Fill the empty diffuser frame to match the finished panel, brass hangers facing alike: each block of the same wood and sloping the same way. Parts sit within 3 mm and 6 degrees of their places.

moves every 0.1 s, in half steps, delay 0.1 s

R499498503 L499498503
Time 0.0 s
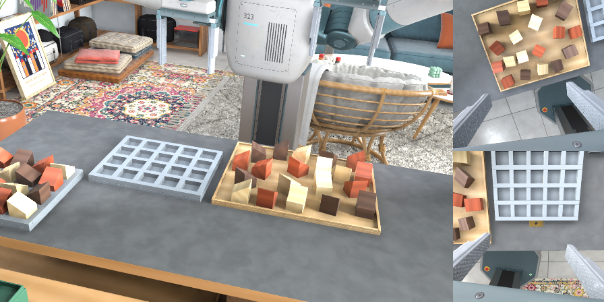C528 R482593538500600500407500537128e413545584 L576575521500600500407500537128e658524536

B500496497
B499487490
B498473480
B497459470
B496448461
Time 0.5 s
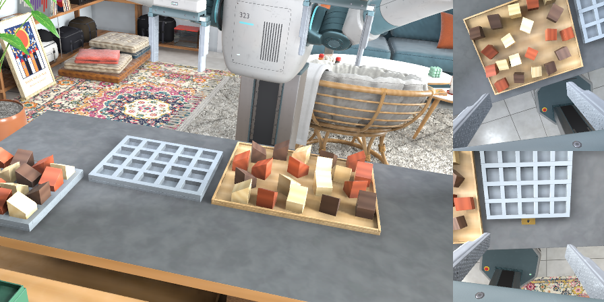C528 R473593543499600501408499540128e407545590 L566576522499600501408499540128e650524536

B494440454
B493435451
B493433450
B494435451
B494440454
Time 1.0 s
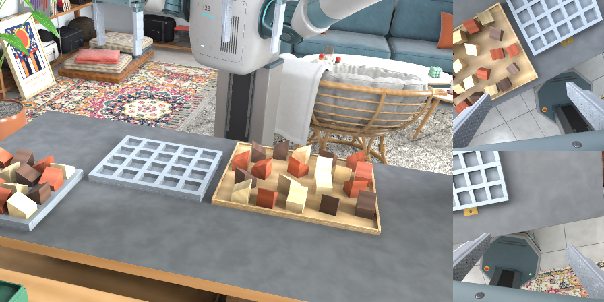C528 R423593577500600500417500556128e367544637 L512575540500600500417500556128e595524537

B495448460
B496459468
B498471477
B499485488
hold
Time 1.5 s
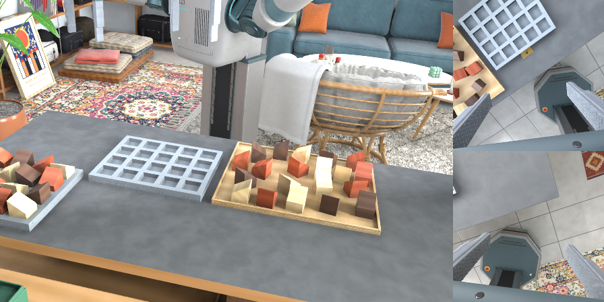C528 R399593600501600500423501564128e350545665 L483575554501600500423501564128e567524542

hold
hold
hold
hold
hold
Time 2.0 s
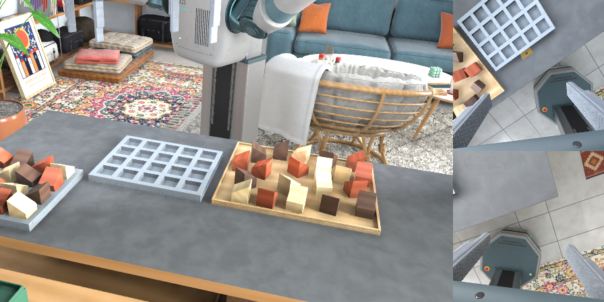C528 R400593599500600500423500564128e350545665 L484576553500600500423500564128e567524542

hold
hold
L514506496500504500460
L529514489500510500460
L559528478500518500460
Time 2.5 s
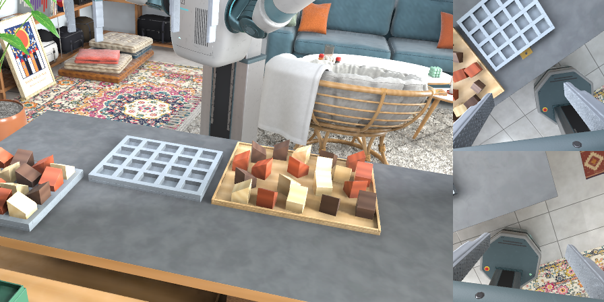C528 R400593599500600500423500564128e350545665 L485576553500600500424500565104e567524542

L587540465500526500465
L608552454500534500500
L619558450500538500500e608598511
L623560448500540500500e608604518
L625562447499540498500e606604526
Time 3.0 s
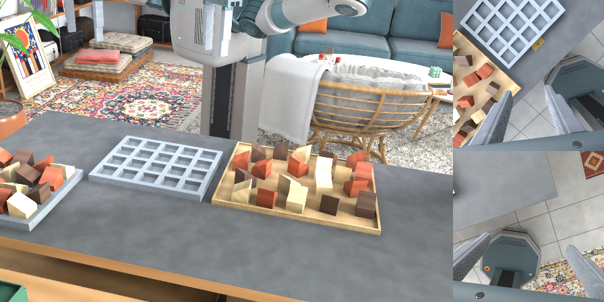C528 R400593599500600500423500564128e350545665 L502585545500600501438499578055e582538542

L624562449497540499500e601606534
L624562449497540499500
L626560448499542498500
L626560448499542498500
L625560447499542498500
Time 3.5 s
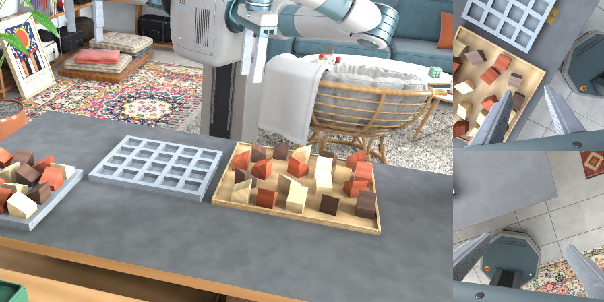C528 R400593599500600500423500564128e350545665 L526597535499600501462499592055e603559549

L625562447499540498500
L625562447499540498500
L626560446499540498500
L626560446497540499500
L626560446496540498500e549546564
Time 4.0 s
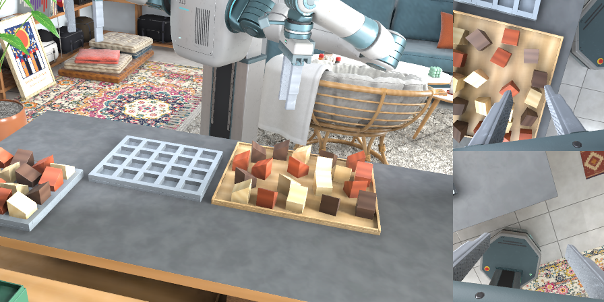C528 R400593599500600500423500564128e350545665 L551609524499600501488499599055e616577561

L625562447496540498500e548530567
L625564447496542498500e543506563
L623568448499542498500e543492563
L618570448497540499500
L605570454496540498500
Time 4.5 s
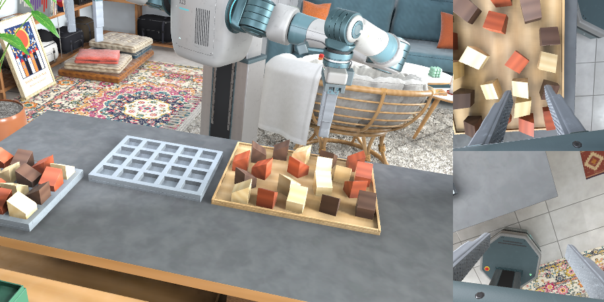C528 R400593599500600500423500564128e350545665 L574623514499600501516499599055e626583574

L589566461496536498500
L563554473496530498500
L542540481497522499500
L523522491497514499500
hold
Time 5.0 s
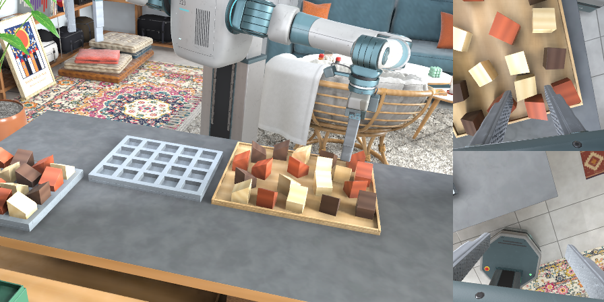C528 R400593599500600500423500564128e350545665 L589635507499600501537500593055e630583581

L503502501
hold
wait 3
L498494504
hold
hold
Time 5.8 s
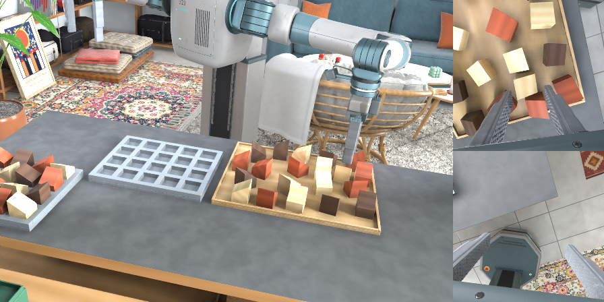C528 R400593599500600500423500564128e350545665 L590635507500600500538500592055e630583581

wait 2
L493508500500496500500
L488522496500494500500
L488546496
L493564500e497504495
L497562502e498510501
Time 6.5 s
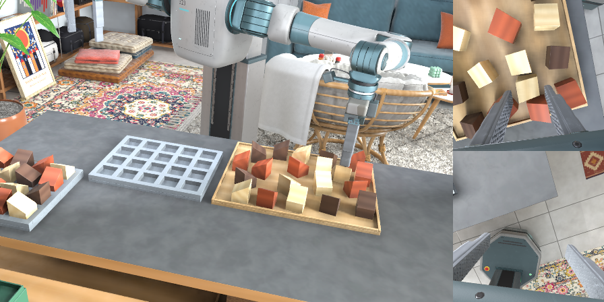C528 R400593599500600500423500564128e350545665 L588639506500600500536500593055e629583580

L499548503e499506498
L499526503e499500498
L500514504e500500500
hold
hold
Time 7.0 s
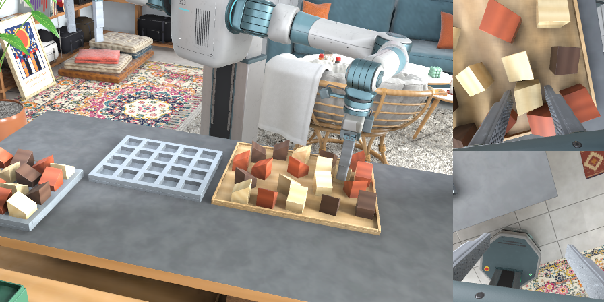C528 R400593599500600500423500564128e350545665 L588647506500600500536500593055e630583581

hold
L501498502500500500472
hold
hold
hold
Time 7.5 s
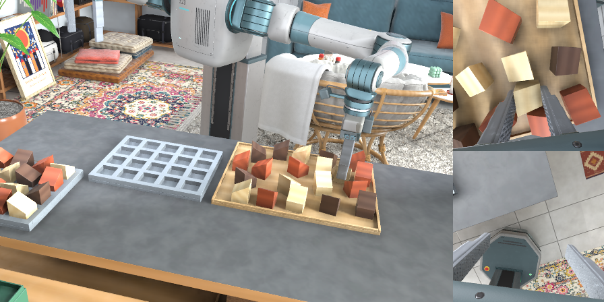C528 R400593599500600500423500564128e350545665 L588647506500600500536500593039e630584581

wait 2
L499480503
L499460503
L499422503
L492392503
L465380500e480488463
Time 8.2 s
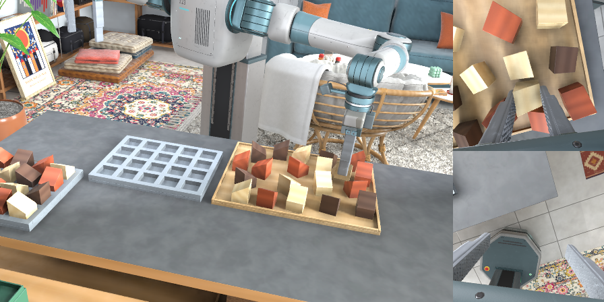C528 R400593599500600500423500564128e350545665 L588643506500600500536500593039e630583581

L432390497500498500500
L395420494
L369452494502496499500
L353476494502496499500
L347490496500496500500
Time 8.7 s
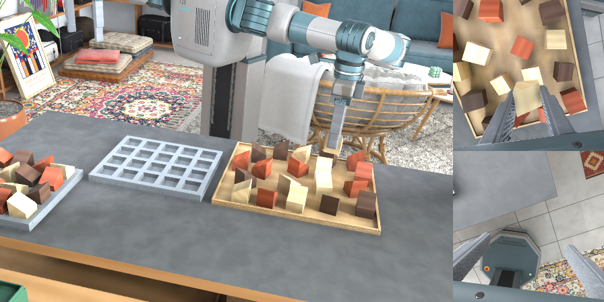C528 R400593599500600500423500564128e350545665 L575624505500600500535500594039e624580571

L344494495500496500500
L344496495499496503500
L343496493499496503500
L343498493499496503500
L343498493501496502500e400468418
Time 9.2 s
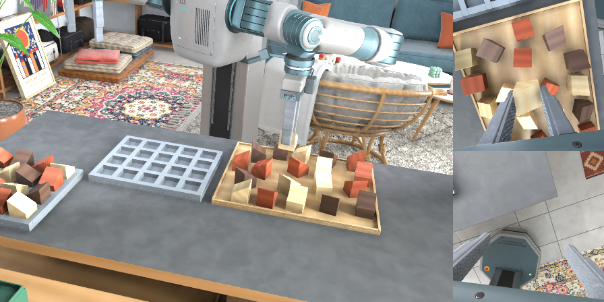C528 R400593599500600500423500564128e350545665 L545623503500600500532500595039e611573555

L343498493500496500500e391468419
L345496492498496501500e384468423
L345496492498496501500e381466430
L344498495498496501500e375472434
L344496495499496503500e372474441
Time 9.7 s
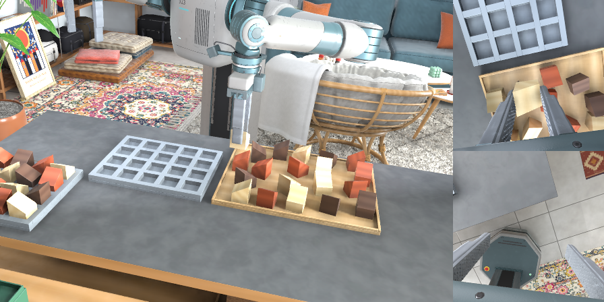C528 R400593599500600500423500564128e350545665 L512624500501600500529500596039e585566536

L344496495498496501500
L345496492498496501500
L345496492498494501500
L345498492
L344500495498496501500
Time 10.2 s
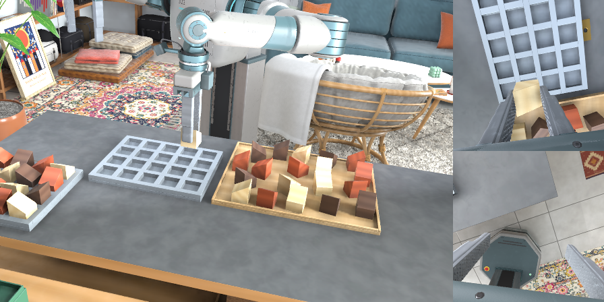C528 R400593599500600500423500564128e350545665 L482623498500600500526499597039e559562527

L344502495498496501500e347492481
L344508495498496501500e343494489
L349516495498496501500e345500497
L363528495498496501500e358512503
L384534494498496501500e376514508
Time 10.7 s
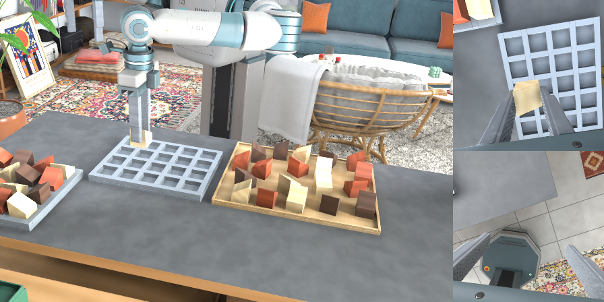C528 R400593599500600500423500564128e350544665 L452625496501600501523499597039e530561524

L415534496e406518508
L444530497
L471518499
hold
hold
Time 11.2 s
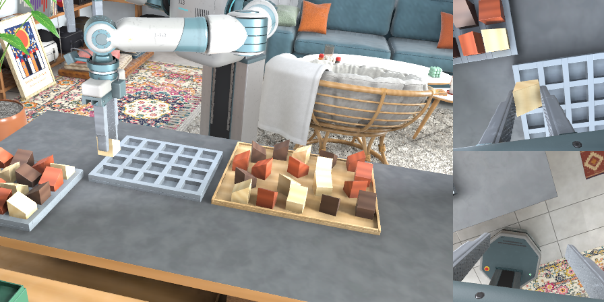C528 R400593599500600500423500564128e350544665 L438631495500600500522500598039e518564525

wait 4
L502498503
hold
hold
L502498503
hold
hold
hold
L496504509
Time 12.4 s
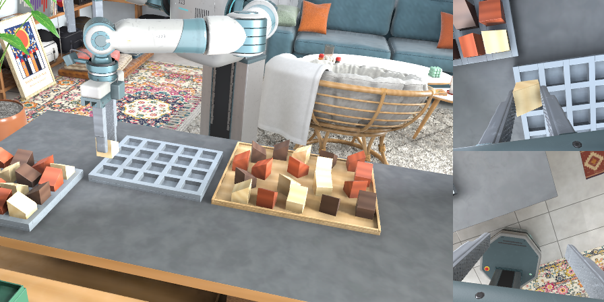C528 R400593599500600500423500564128e350544665 L438632495500600500522500598039e518564525

L491516512
L490540514
L494560509
L497564507
L500554504
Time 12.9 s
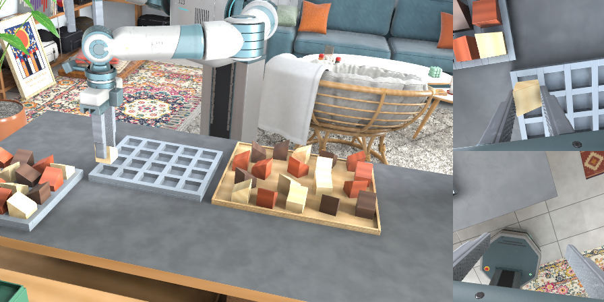C528 R400593599500600500423500564128e350544665 L436640497500600500522500598039e517568525

L502540503
L501530502
L501524502
L501518502
L501512502
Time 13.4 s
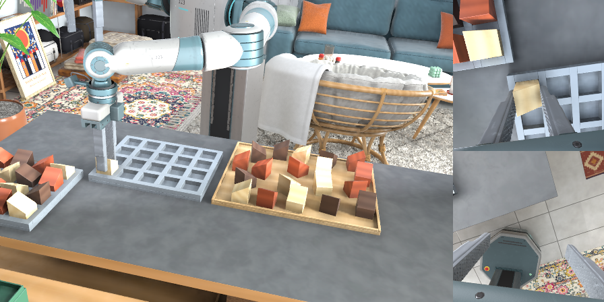C528 R400593599500600500423500564128e350544665 L436646497500600500522500598039e517572525

hold
hold
hold
L499498503500500500510
L499498503500500500504
hold
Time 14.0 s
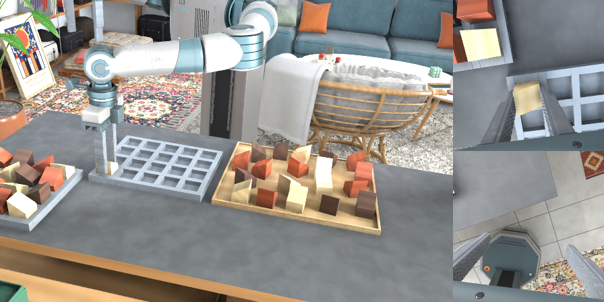C528 R400593599500600500423500564128e350544665 L436647497500600500522500598047e517572525

hold
hold
hold
L502480503
L502460503e494478501
L502420503e495456503
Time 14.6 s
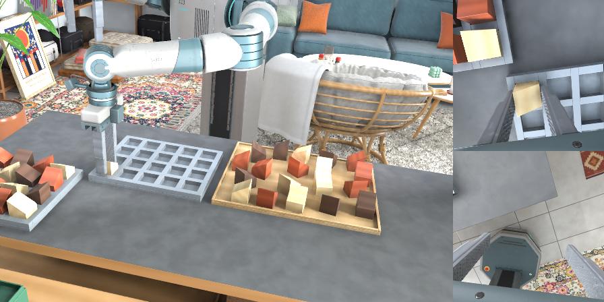C528 R400593599500600500423500564128e350544665 L436647497500600500522500598043e517572525

L507390503
L530374507
L560378513500498500513
L599406519
L626440525e622472495
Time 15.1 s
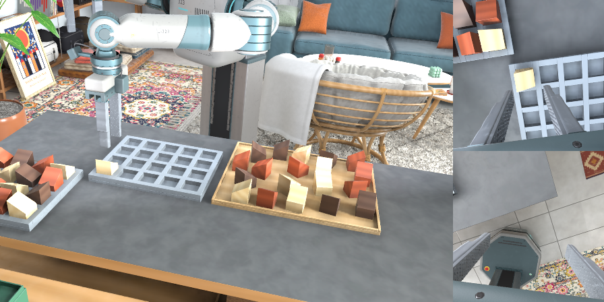C528 R400593599500600500423500564128e350544665 L443625498500600500521500598056e525561525

L645470530502498499500
L654488532502496499500
L655496534
L656498533
L656498533502498499500
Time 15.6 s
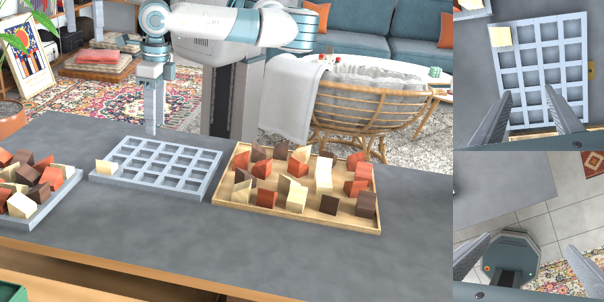C528 R400593599500600500423500564128e350544665 L469621503499600499520501598056e548560525

L656500533e642514537
L655502534502496499500
L655508534
L652522533
L645538530502498499500
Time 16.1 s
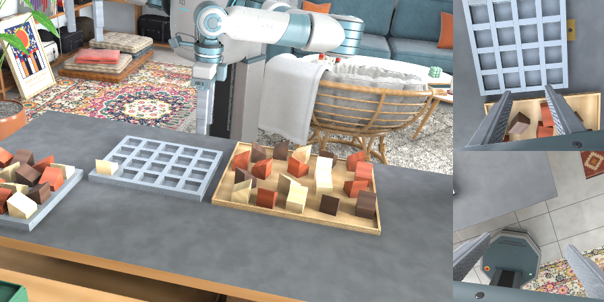C528 R400593599500600500423500564128e350545665 L502622510499600499518501598056e583565535

L627554527502498499500
L604562523
L572558517501498497500
L545546512
L523528507499498498500
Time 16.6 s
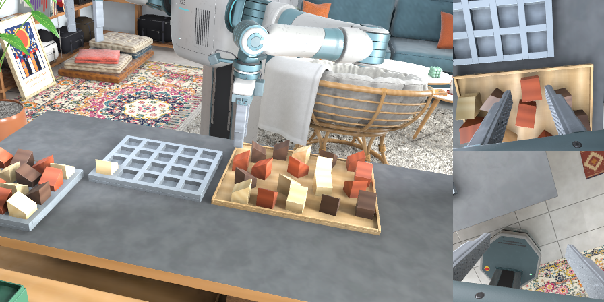C528 R400593599500600500423500564128e350545665 L521633513500600500517500599056e600571545

hold
hold
hold
hold
L497510502
L493524504
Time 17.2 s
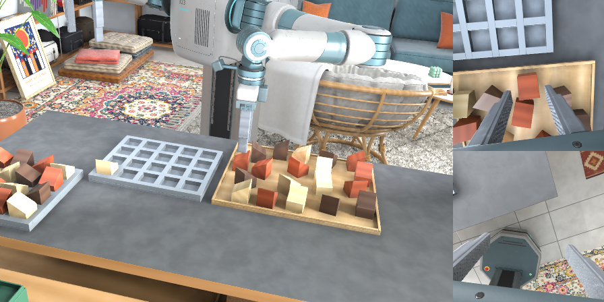C528 R400593599500600500423500564128e350545665 L522635514500600500516500599056e601572546

L493546504
L496560505
L498558504
L499546503500502500500
hold
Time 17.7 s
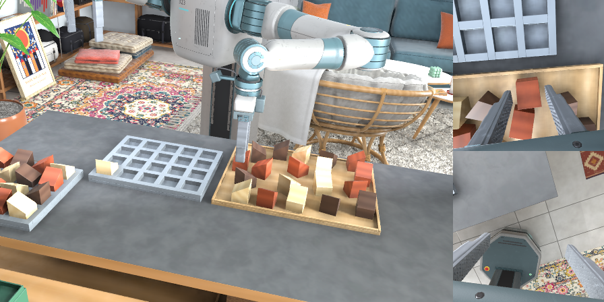C528 R400593599500600500423500564128e350545665 L521643514500600500516500599056e600574546

hold
L501502502
hold
L501498502500500500471
hold
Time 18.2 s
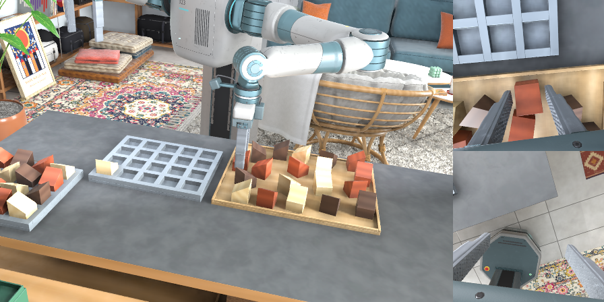C528 R400593599500600500423500564128e350545665 L521647514500600500517500599056e600574546

hold
hold
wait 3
L499482503
L499462503
L499426503
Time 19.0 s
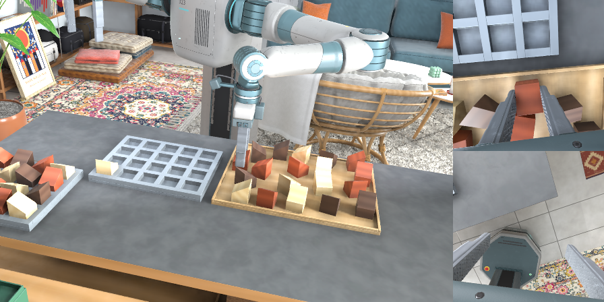C528 R400593599500600500423500564128e350545665 L521645514500600500517500599039e600574546

L495398503e490474495
L472386496e471466480
L443392488e441458461
L408420477500502500500
L381450470
